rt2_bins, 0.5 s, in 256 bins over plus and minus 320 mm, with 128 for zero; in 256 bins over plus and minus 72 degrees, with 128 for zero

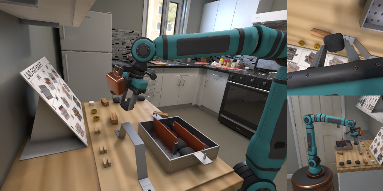R 651 -151 122, 23 -11 -97, -53 82 -22, 47. Camera 716 420 355, -22 -92 -32, -98 20 7

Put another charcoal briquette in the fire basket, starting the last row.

0 103 159 126 122 122 104 156
